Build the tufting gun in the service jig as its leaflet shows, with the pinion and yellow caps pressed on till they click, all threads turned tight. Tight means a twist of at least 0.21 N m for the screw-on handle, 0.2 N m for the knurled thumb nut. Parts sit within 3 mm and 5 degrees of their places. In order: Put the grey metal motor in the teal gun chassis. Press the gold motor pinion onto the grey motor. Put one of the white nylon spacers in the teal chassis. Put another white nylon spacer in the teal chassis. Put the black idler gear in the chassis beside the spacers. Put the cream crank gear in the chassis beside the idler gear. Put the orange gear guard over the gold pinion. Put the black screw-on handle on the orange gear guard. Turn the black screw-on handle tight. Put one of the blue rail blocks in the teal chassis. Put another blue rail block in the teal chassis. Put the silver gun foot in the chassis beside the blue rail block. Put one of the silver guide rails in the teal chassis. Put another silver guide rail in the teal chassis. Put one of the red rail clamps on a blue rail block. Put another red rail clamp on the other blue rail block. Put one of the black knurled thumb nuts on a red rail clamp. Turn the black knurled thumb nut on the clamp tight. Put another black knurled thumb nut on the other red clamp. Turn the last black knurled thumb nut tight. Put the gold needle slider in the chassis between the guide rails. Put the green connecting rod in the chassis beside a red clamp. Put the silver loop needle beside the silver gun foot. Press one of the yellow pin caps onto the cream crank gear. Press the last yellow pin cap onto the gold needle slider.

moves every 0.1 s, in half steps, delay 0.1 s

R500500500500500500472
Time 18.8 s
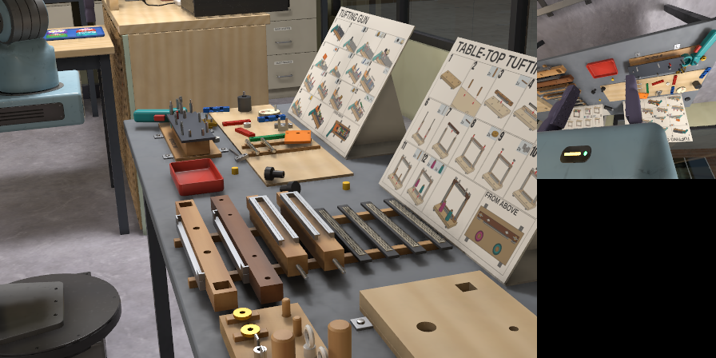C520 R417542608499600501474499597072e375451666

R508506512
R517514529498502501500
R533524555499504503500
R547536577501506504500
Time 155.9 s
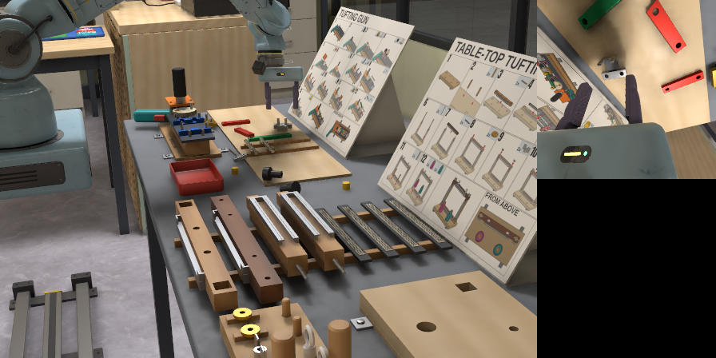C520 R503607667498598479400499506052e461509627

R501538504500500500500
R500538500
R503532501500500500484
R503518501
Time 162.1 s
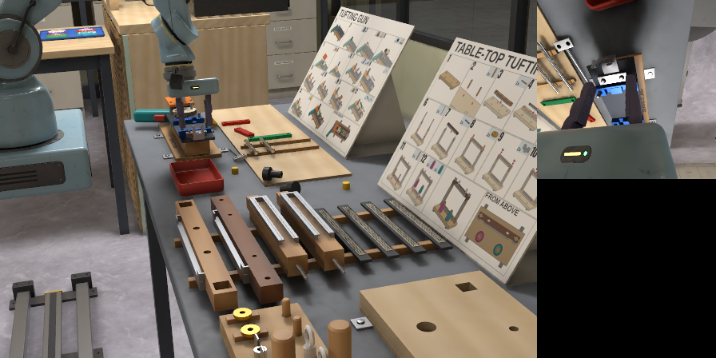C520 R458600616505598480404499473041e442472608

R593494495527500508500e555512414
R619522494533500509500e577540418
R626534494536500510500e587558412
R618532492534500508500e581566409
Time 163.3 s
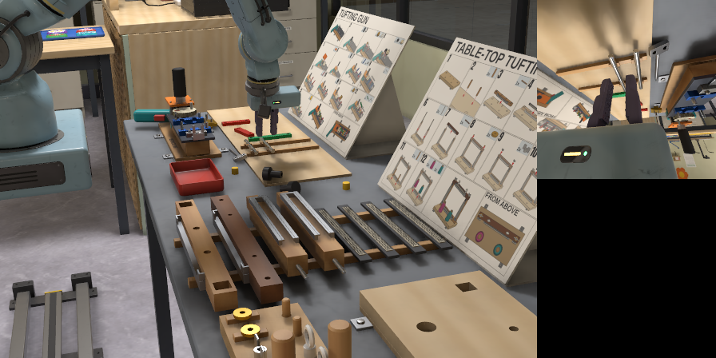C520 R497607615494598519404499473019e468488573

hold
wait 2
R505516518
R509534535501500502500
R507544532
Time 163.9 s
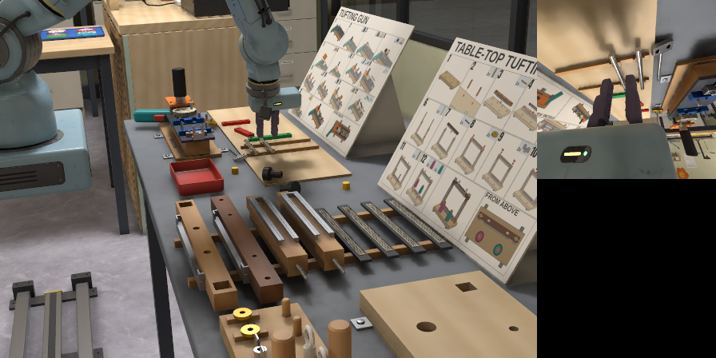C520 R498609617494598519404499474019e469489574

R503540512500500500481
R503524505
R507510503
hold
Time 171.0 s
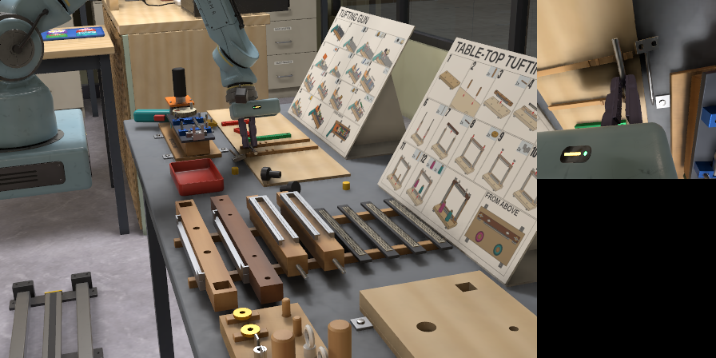C520 R490615621510591460403500474006e452495627

hold
hold
hold
hold
R500474500
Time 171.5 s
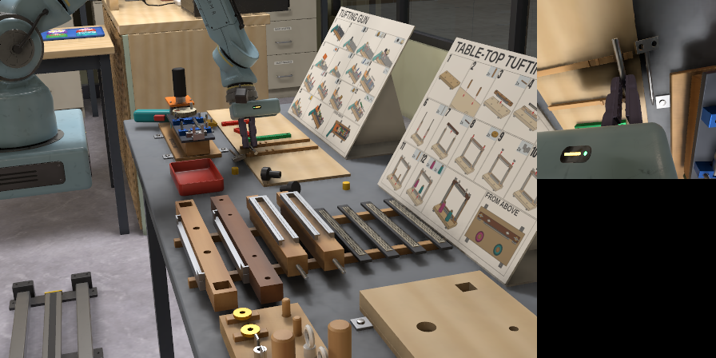C520 R490615621510591460403500474006e452495627

R496444501
R477416506
R455408516
R420430528
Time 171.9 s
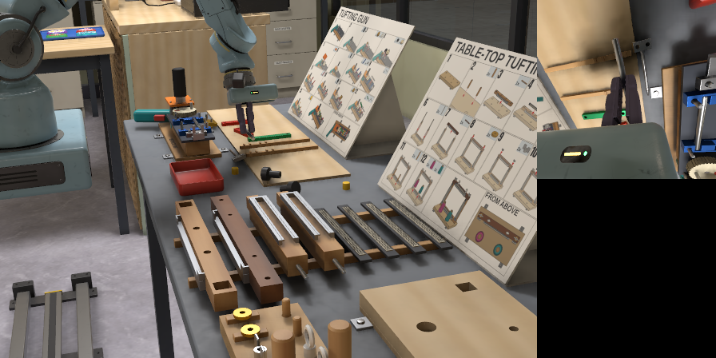C520 R488605621510591460403500474006e448486624

R391466535
R380492541
R385502537
R417520527
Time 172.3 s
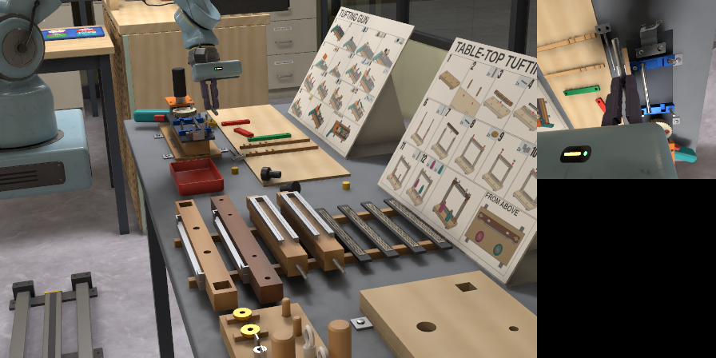C520 R467595629511591460403500474006e432476625

R447536519
R477536509
R492524503
hold
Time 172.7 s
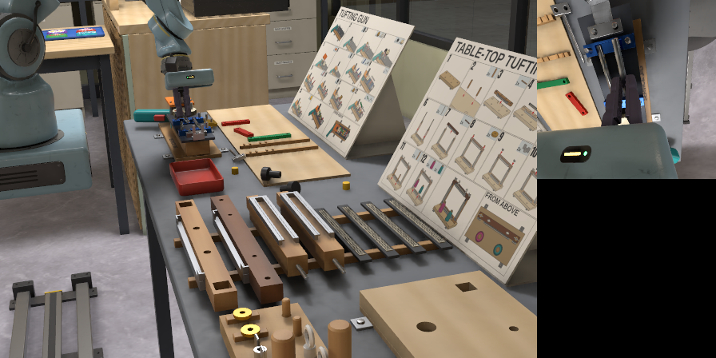C520 R454600633511591460403500474006e427478632

hold
R500500500
hold
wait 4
R502504499498498501500
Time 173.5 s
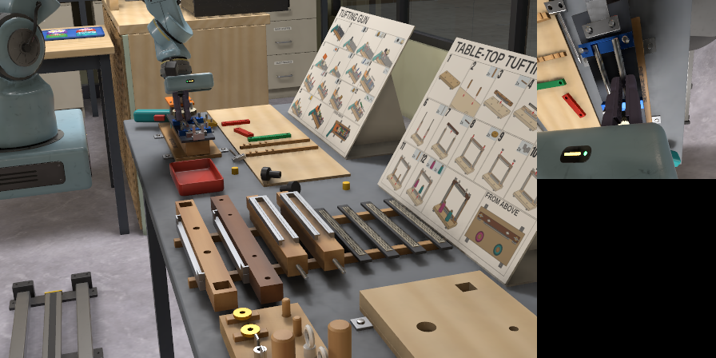C520 R454602633510591460403500474006e428479633

R502508499
R500510500
R500510500
R500512500
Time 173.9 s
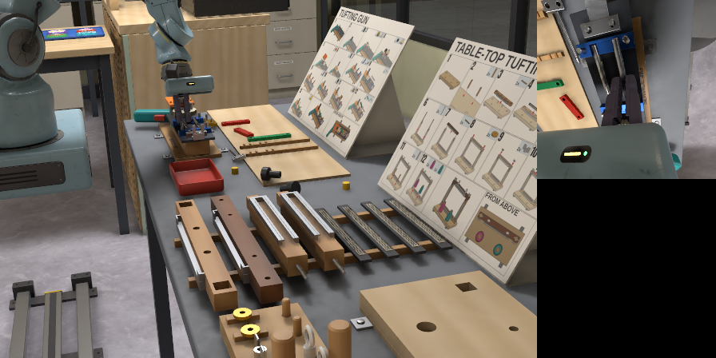C520 R454604632510591459404499473006e429480634

R500512500
R500510500
hold
hold
R500500500
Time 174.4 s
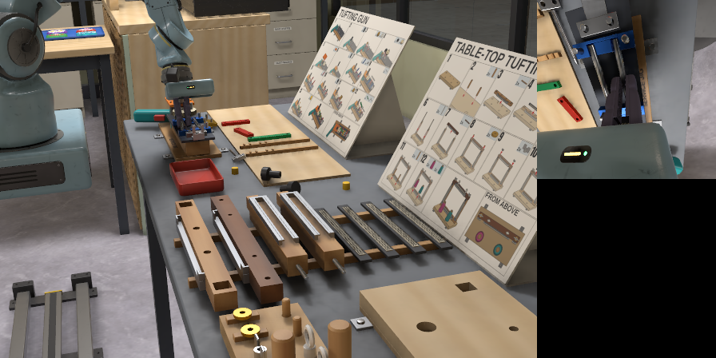C520 R454605632510591459404499473006e429482635

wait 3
R500500500500500500510
R500500500500500500506
hold
hold
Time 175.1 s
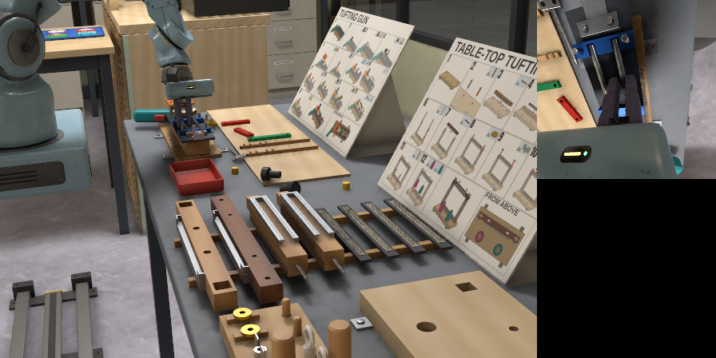C520 R454605632510591459404499473009e429482635

R500496500
R500480500
R501464504503504501512
R507464522504520502500
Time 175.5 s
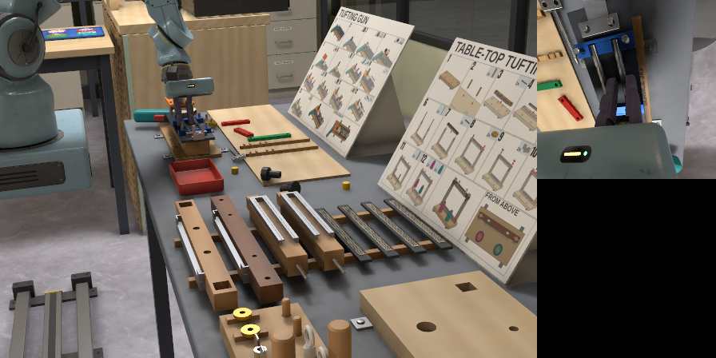C520 R454604633510591459404499473012e429480634

R519474543506540501500
R528486563507558500500
R533496574509570499500
R538502581509574499500
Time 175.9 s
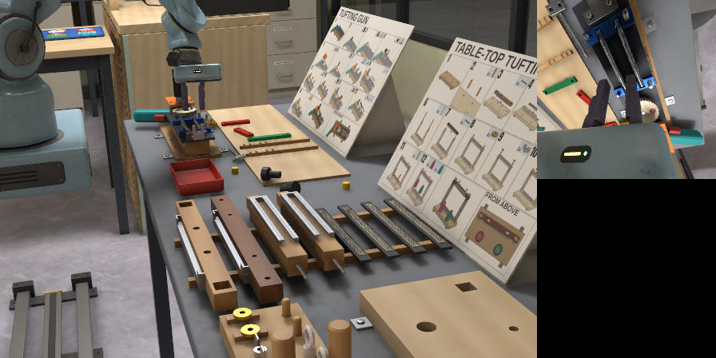C520 R458598641500593462400500500024e432479630

R537502583511574498500
R536500582509572496500
R538502581508572494500
R539502582508572494500
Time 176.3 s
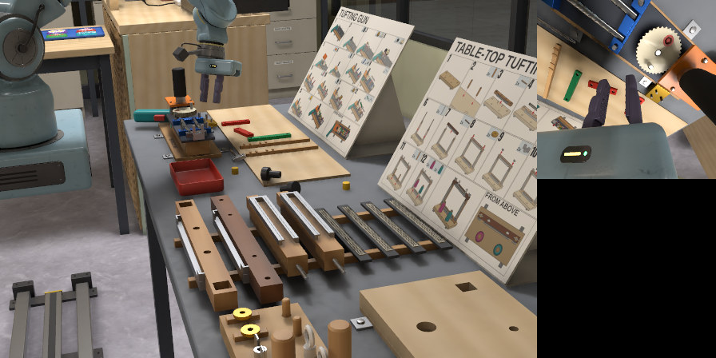C520 R466598659483595473416500553024e439487633

R541504581507572493500
R540512577506570491500
R535524568504562492500
R523538545504540495500
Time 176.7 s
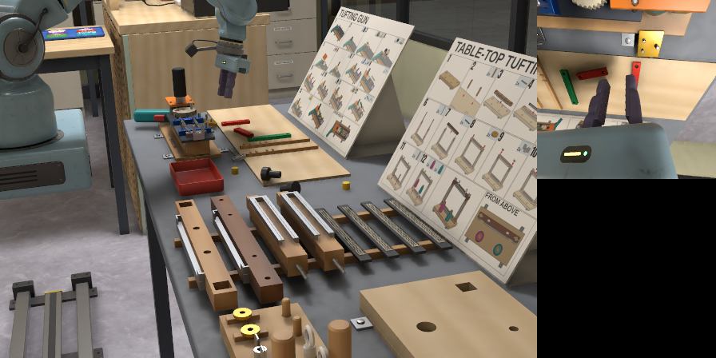C520 R474599677479597488455501589024e441496639

R512546521501520497500
R505538507
R501522502
R499510498
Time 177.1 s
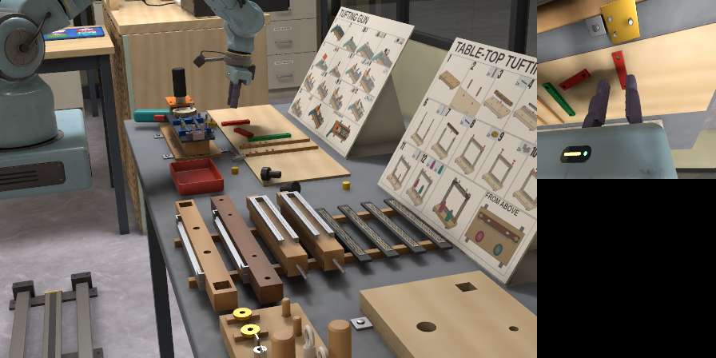C520 R478607683479598493474501597024e443505643

hold
hold
hold
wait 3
R506516501
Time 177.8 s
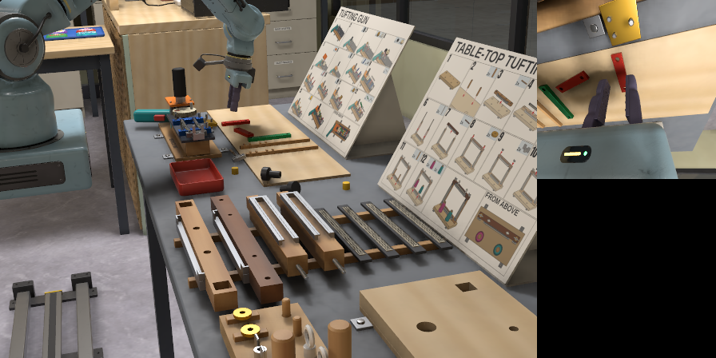C520 R477609683479598493474501597024e444505643

R510534500502500499500
R510542500
R506536501500502500485
R502522499
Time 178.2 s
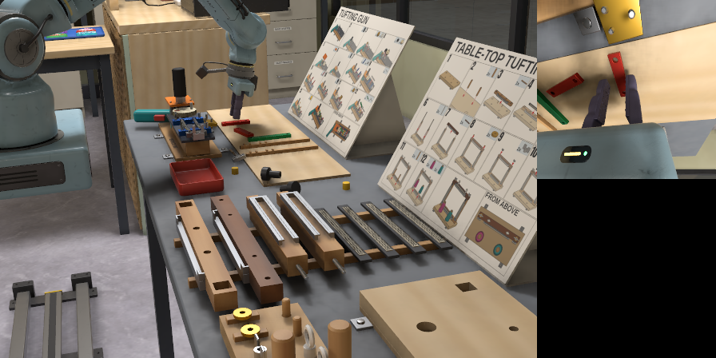C520 R479615683480598494474501597024e446510644

R501508494500500500500
hold
hold
hold
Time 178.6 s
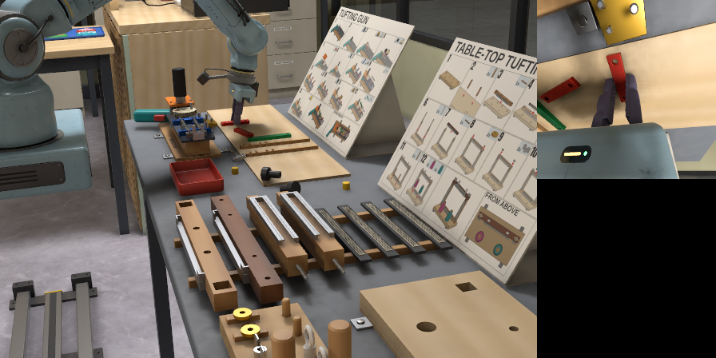C520 R479617682480598494474501597015e446512644

R500478500
R499452498
R494420492
R486404480
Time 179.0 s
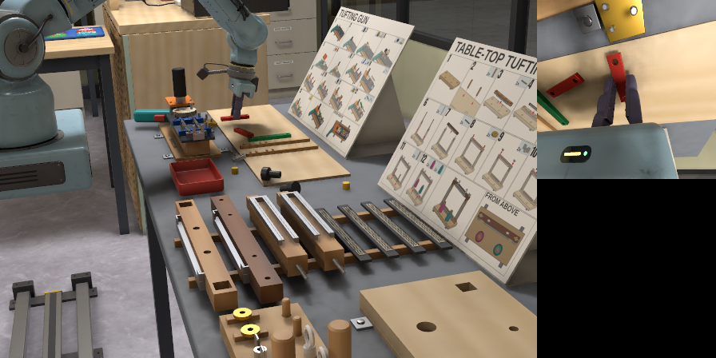C520 R479614682480598494474501597015e445508643

R468414454
R449444428
R439472414
R434490407
